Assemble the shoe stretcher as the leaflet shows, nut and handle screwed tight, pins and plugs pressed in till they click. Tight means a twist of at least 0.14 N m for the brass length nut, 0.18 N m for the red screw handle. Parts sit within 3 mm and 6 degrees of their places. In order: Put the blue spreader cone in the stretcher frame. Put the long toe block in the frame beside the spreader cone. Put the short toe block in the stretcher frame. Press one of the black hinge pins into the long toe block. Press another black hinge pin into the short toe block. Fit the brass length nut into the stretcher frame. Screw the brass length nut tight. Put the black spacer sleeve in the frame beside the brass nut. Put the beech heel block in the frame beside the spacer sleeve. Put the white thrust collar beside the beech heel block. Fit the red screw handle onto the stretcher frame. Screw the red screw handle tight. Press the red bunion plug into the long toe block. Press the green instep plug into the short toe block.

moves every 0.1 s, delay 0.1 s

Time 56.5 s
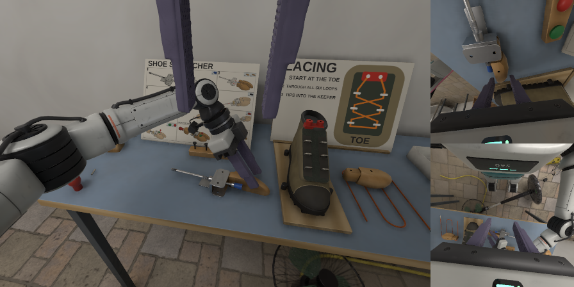C536 R506522290500600500402500519063e568472252 L528597342553583482531500595044e436546303 E504536

R549530523500519500500e537510502 L447487487507499509500e451481492
R549530524500519500500e538515508 L440490484508499510500e448480487
R549530525500519500500e535516507 L438491483508499511500e450483483
R549530524500519499500e534520508 L437491484507499511500e454485480
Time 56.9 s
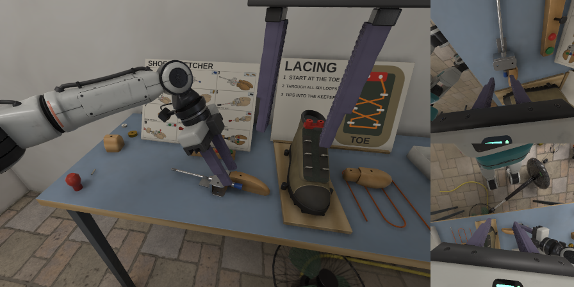C536 R527536301499600500412499547063e585477253 L507590337543590493529493595044e416538300 E504536

R549530524500519499500 L437490484507499511500e458485477
R550530524500519499500e531523506 L437490484507499511500e459487474
R549530524501519499500e529525506 L437490484508499511500
R549530525501519500500e526524505 L437490484508499512500
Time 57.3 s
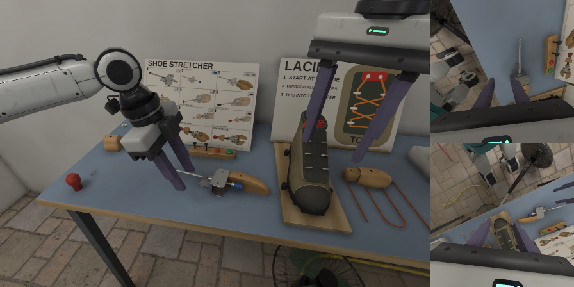C536 R549549312500600499429500570063e599486256 L480585329528596506529486595044e396532289 E504536

R549530525500520500500e524526506 L437489484507499512500
R549530524500520499500e521526506 L437489484507499511500
R549530524500519499500e519528506 L436490484507499511500
R549530524501519499500e516527506 L436489484508499512500
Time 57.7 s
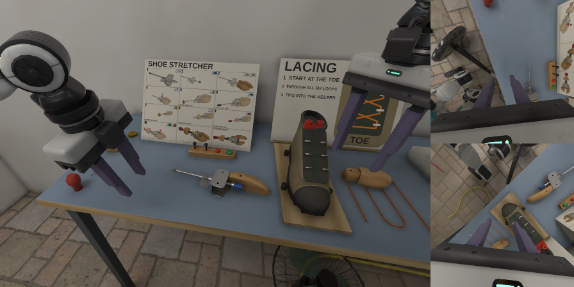C536 R571563323499600499453500588063e610498259 L452581322512597519529479593044e380530273 E504536

R549530525501519499500e513527507 L438488484508499512500
R549530525501519499500 L445489486506499510500
R549530525500519499500 L456492489505499508500
R548530525501519500500e503525513 L471495493503499506500
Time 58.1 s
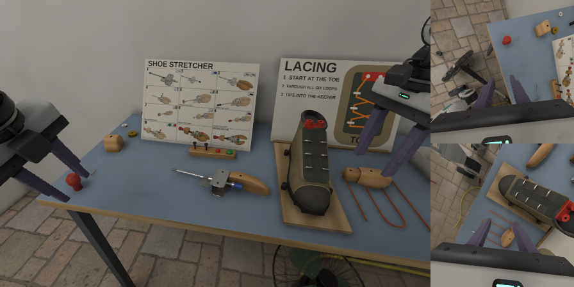C536 R592576333500600499481500598063e616509262 L426576315497595530532472591044e369533254 E504536

R547530525501519500500 L487498497
R543527522501517499500
R534520518501513499500
R521512512501508499500
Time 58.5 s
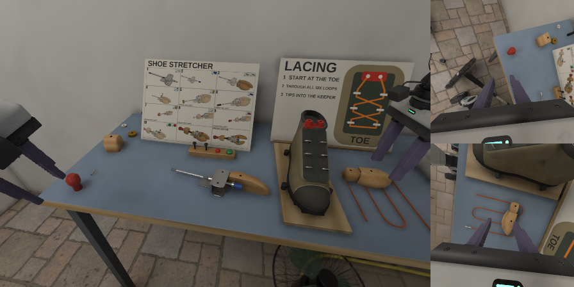C536 R613589343499600499509501600063e615520269 L419574313492594533532471590044e367535248 E504536

R508504507
hold
hold
hold
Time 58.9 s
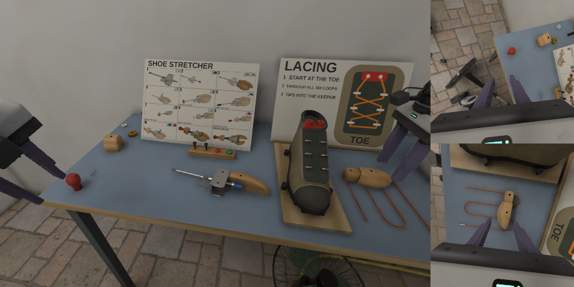C536 R619593346500600499517501599063e613522272 L419574313492594533532471590044e367534249 E504536

R500500500
hold
hold
R499513501
R498526501
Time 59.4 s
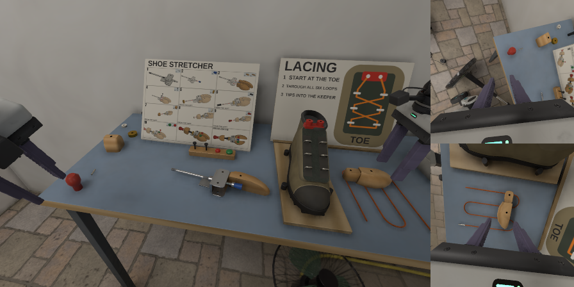C536 R619593347500600500516500599063e613522272 L419574313492594533532471590044e367534249 E504536

R498528500
R499523500
R499516500
R500510501
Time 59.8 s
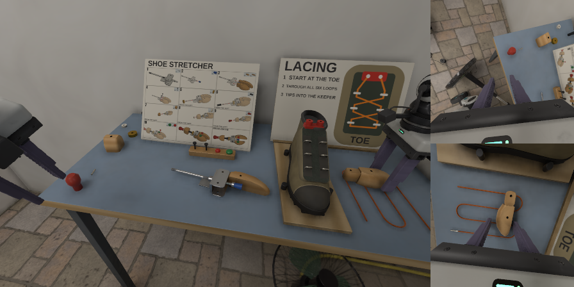C536 R618604347500600500516500599063e614527272 L419574313492594533532471590044e367534249 E504536

R500505500
hold
hold
hold
hold
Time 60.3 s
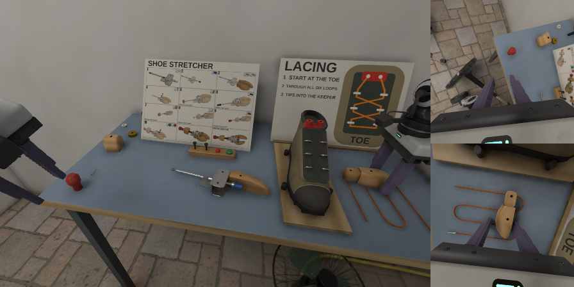C536 R618606347500600500516500599063e614528273 L419574313492594533532471590044e367534249 E504536

R500500500500500500460
R500500500500500500460
R500500500500500500460
hold
R500500500500500500460
R500500500500500500490
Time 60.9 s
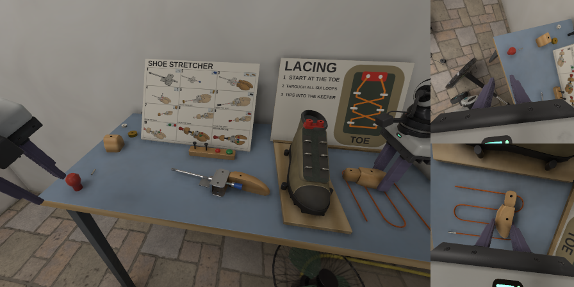C536 R618606347500600500516500599040e614528273 L419574313492594533532471590044e367534249 E504536

R499495500500500500490
R498485500500500500490
R494471499
R488458497500501500500
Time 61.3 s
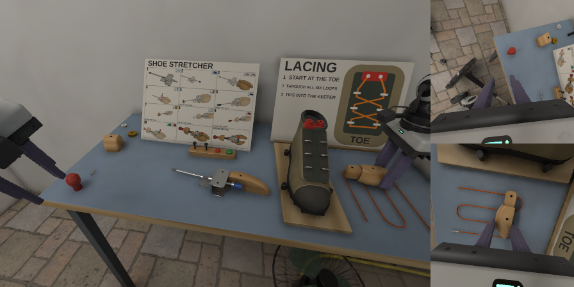C536 R617602347500600500516500599039e614527272 L419574313492594533532471590044e367534249 E504536

R482449496500502500500e496475495
R479445496500502500500e492472496
R478445495499502500500e489474498
R476447494499502501500e489477499
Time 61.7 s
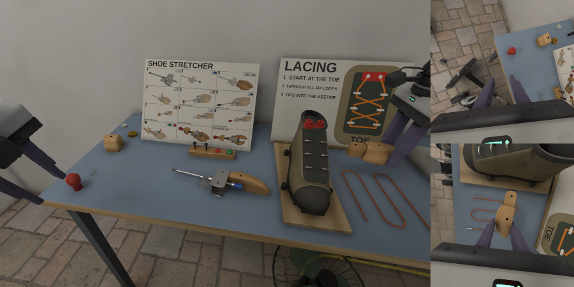C536 R609579345500600500519499598039e613516270 L419574313492594533532471590044e367534249 E504536

R470456493500502501500e490479497
R461470491500502500500
R453484489499502500500
R445493488499502501500
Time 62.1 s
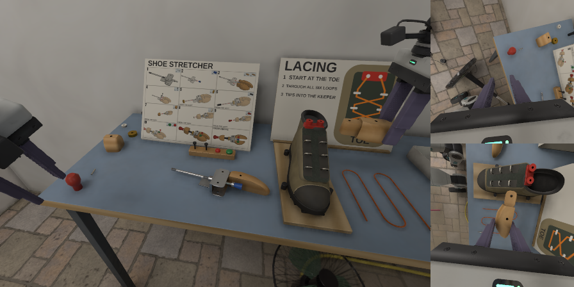C536 R594562341500600500522500598039e609507268 L419574313492594533532472590044e367534249 E504536

R442499486500502501500
R441500486500502500500
R440499486e483487505
R440500487500502501500e480487507
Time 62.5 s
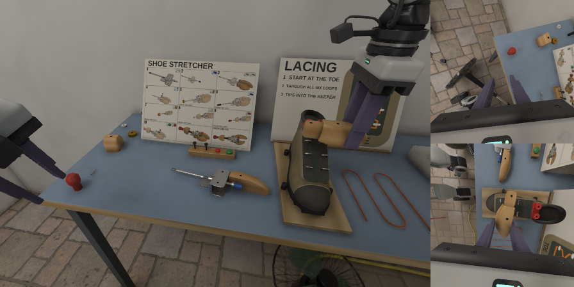C536 R569561335501600500525500597039e605503269 L419574313492594533532471590044e367534249 E504536

R441501487e478489508
R442501486500502501500e475491509
R445507487e475494510
R451517489500502501500e477498511
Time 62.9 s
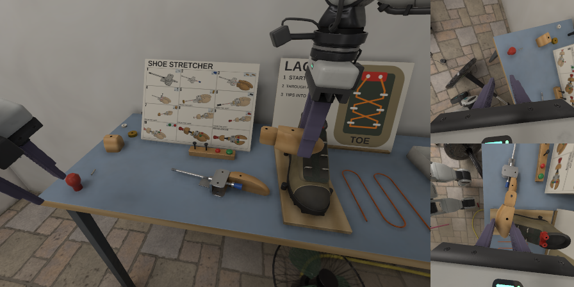C536 R543562329501600500528500596039e594497272 L419574313492594533532472590044e367534249 E504536

R460531491
R467543493500502501500
R472549494500502501500
R476548494
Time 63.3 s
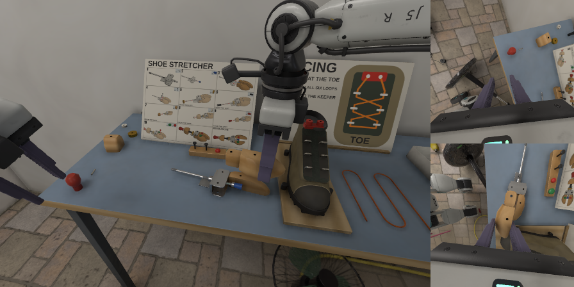C536 R526578325501600500531500595039e585499278 L419574313492594533532471590044e367534249 E504536

R482541495500501501500e488512511
R489530497
R495518500
R499507500
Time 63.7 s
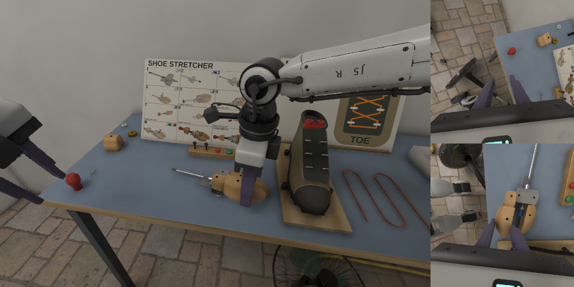C536 R519593323500600499532501595039e579504283 L419574313492594533532471590044e367534249 E504536

hold
hold
hold
hold
R500513501
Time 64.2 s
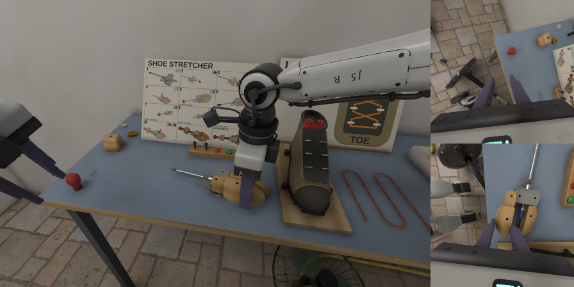C536 R519594323500600500532500595039e579505284 L419574313492594533532471590044e367534249 E504536

R499526501500499500500
R499526500
R499518500
R500511500
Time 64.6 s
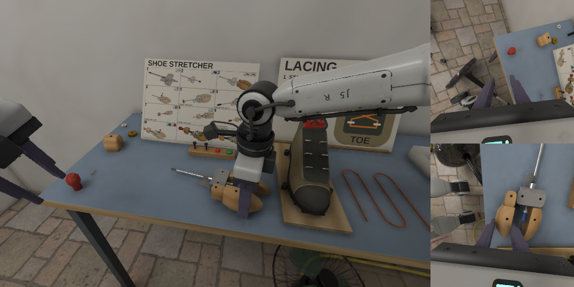C536 R519603323500600499531501595039e579509286 L419574313492594533532471590044e367534249 E504536

R500507501
R501503504
R502501508
R503501513
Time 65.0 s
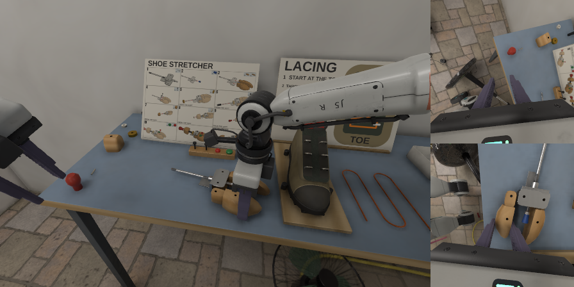C536 R519606324500600499531501595039e578511287 L419574313492594533532471590044e367534249 E504536

R503501515
R503501512
R502501508
R501500504
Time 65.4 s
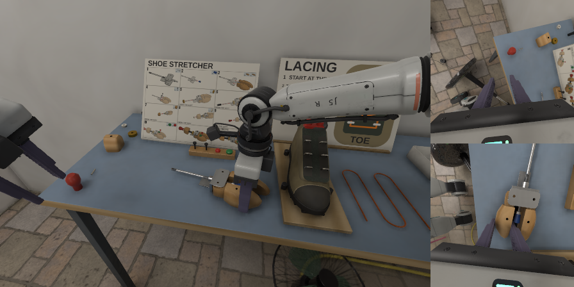C536 R520606329500600499531501595039e578513288 L419574313492594533532471590044e367534249 E504536

R501500502
hold
hold
hold
R500501500500499500510 L500500500500500500484
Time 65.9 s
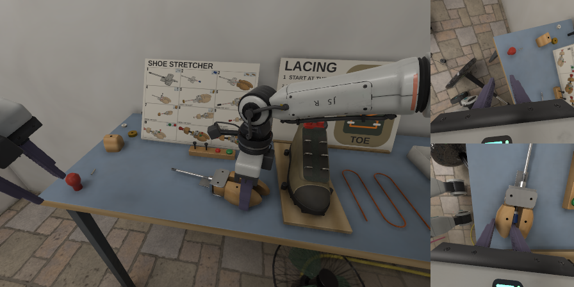C536 R520606330500600499531501595039e577514288 L419574313492594533532471590044e367534249 E504536

R500501500500499500509
hold
hold
R500500500
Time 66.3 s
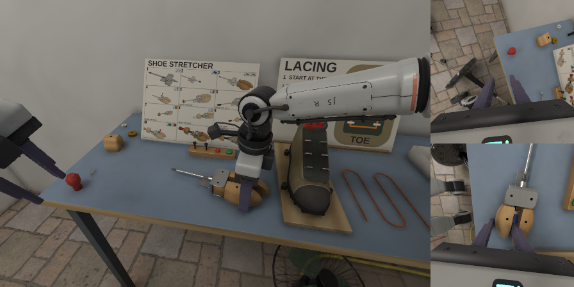C536 R520606330500600499530501595048e577514288 L419574313492594533532471590033e367534249 E504536

hold
R500491500 L502502509499497499500
R500475500 L507505524497491498500
R504462499501500499500e504479490 L513509538495486497500
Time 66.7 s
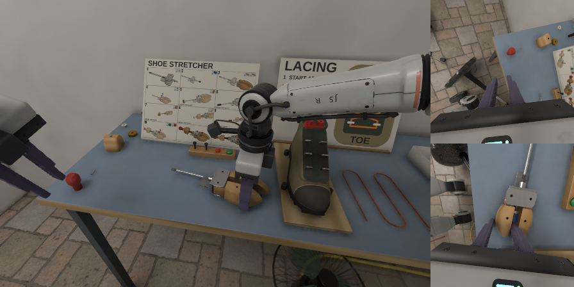C536 R520603330500600500530501595048e578513288 L419575316492595531529472592028e367534250 E504536

R509455497502501499500e508473485 L517511547494483495500
R515450494504500499500 L518511551493481495500
R521446492505500498500 L518511552493480495500
R528450490505500497500 L518511552494480495500e538496543
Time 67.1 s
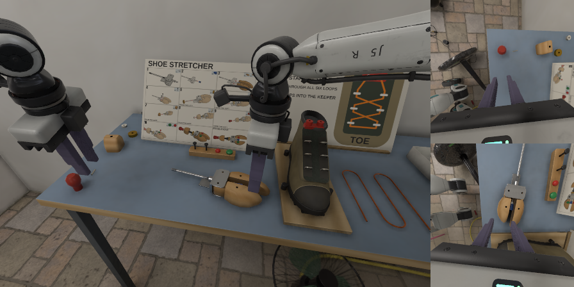C536 R525583329501600505530495595048e582503282 L426580337491598518502482598028e378530270 E504536

R535461486505500497500 L518512552495481495500e542496540
R541475483505500497500 L518511550495482495500e545499536
R545488482505500497500 L516509545495484495500e547503533
R546496481504500498500 L515507541496485496500e549501527
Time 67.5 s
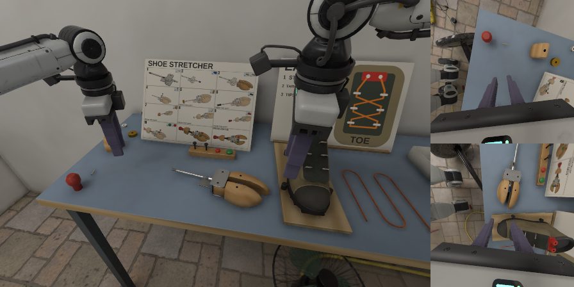C536 R542567322505599514530486594048e595494269 L434584359496600505473494596028e397529289 E504536

R549499480504500498500 L512507534497487497500
R553500479504500497500e541511461 L510505528498490498500
R556500477505500497500e542518458 L506503517500494499500
R557500476505500497500e545533458 L502501507
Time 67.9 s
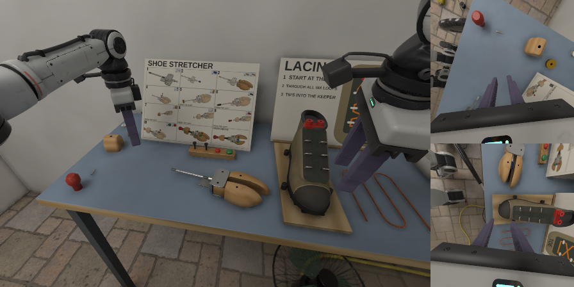C536 R564567314508597521529477593048e613496253 L439587372500600499456501590028e419530300 E504536

R556505476505501497500e542544459
R555512478505501497500e536553460
R546516482504500497500
R534518486503500497500
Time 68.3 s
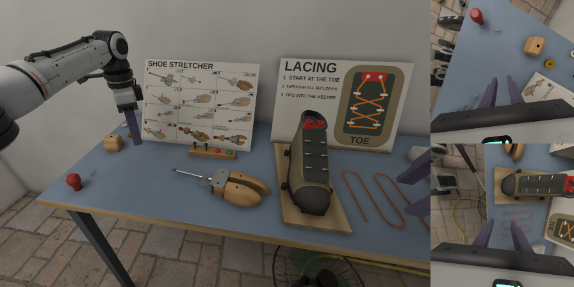C536 R588570304510595530529468590048e632516234 L439588373500600500455500590028e422530301 E504536

R519512492
hold
hold
R500500500
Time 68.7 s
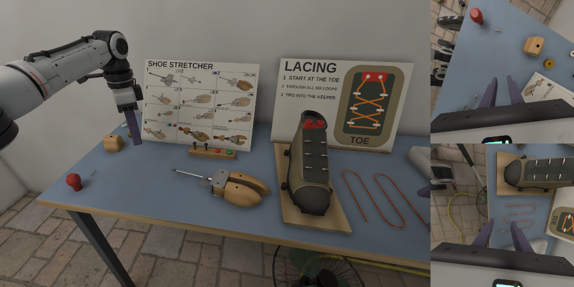C536 R595574301512594532528466590048e637527226 L439588373500600500455500590028e421530300 E504536

R501500500
B499500492
B499500477
L502500500 B500500460
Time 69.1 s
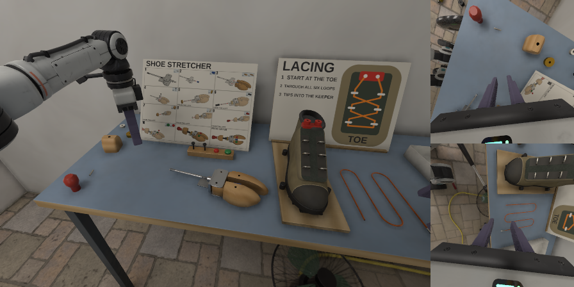C536 R595574301513594532528466590048e637527227 L439588373500600500455500590028e421530300 E504536

R501501499500501500500 B501500447
L502500501 B500500440
R501500499 B500500442
B500500451
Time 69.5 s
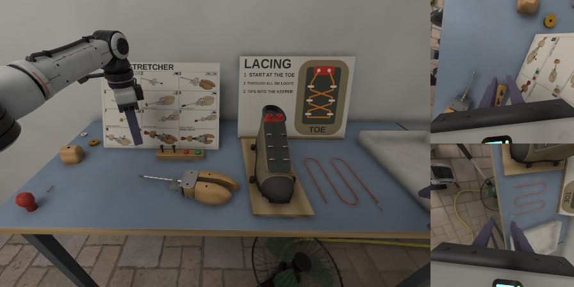C536 R595575301513594531529466590048e636527229 L440588373500600500455500590028e420530299 E504536

B500500466
R499500501 L498501500 B500500484
R498500501 L497500499500500499500
hold
